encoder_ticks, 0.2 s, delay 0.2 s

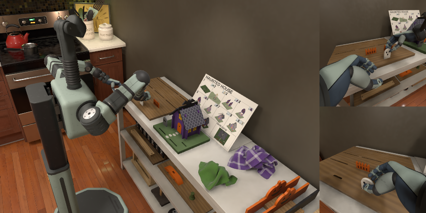R joints 114 -13 44 89 11 25 30, 516 203 74, 0 71 -70, 100 0 -1, 20, tips 13 22 104, 18 55 105, 3 56 105, -10 56 102. L joints 68 102 94 117 21 -21 -51, 405 330 80, 0 -71 -70, -100 0 0, 28, tips 12 -19 104, 18 -59 105, 4 -60 105, -10 -60 102. Torso joints 727. Base. Camera -160 -1091 943, 45 71 -54, 85 -52 3
3350,1900,2545,3064,2175,2331,2384,20,13,22,104,18,55,105,3,56,105,-10,56,102,2820,3206,3116,3376,2287,1811,1463,28,12,-19,104,18,-59,105,4,-60,105,-10,-60,102,727,0,0,2048

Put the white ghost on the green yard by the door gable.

3302,1909,2570,3043,2191,2352,2338,15,13,25,104,18,53,105,3,55,105,-10,56,102,2820,3207,3117,3377,2288,1811,1464,28,12,-19,104,18,-59,105,4,-59,105,-10,-60,102,726,0,0,2048
